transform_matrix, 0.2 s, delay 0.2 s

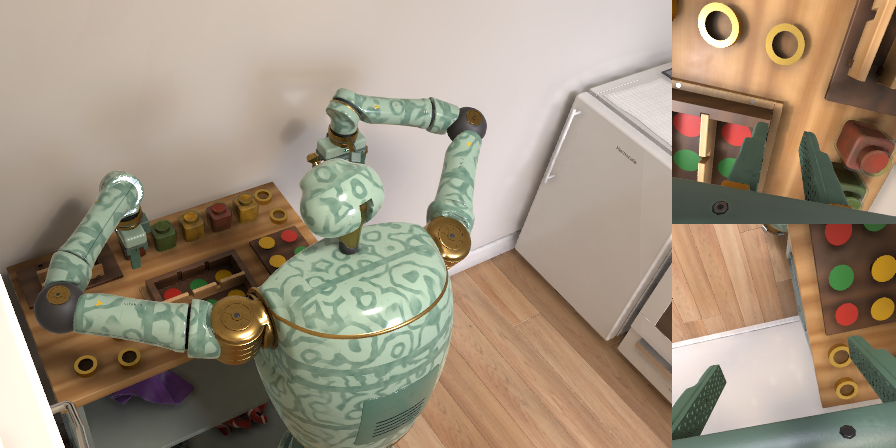R 431 -200 1065, 0 0 -100, 0 100 0, 110. L 476 308 981, 0 -1 -100, 100 -1 0, 29. Base. Camera -627 591 2238, 56 -43 -71, -52 -85 10
right matrix: -1.000 0.000 -0.004 0.431 0.000 1.000 -0.001 -0.200 0.004 -0.001 -1.000 1.065; gripper: 0.110
left matrix: 0.007 1.000 -0.001 0.476 1.000 -0.007 -0.011 0.308 -0.011 -0.001 -1.000 0.981; gripper: 0.029
base: 0.000 0.000 0.000

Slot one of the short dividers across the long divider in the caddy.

right matrix: -1.000 0.000 -0.005 0.431 0.000 1.000 -0.002 -0.200 0.005 -0.002 -1.000 1.065
left matrix: 0.008 1.000 0.004 0.534 1.000 -0.008 -0.004 0.399 -0.004 0.004 -1.000 0.972
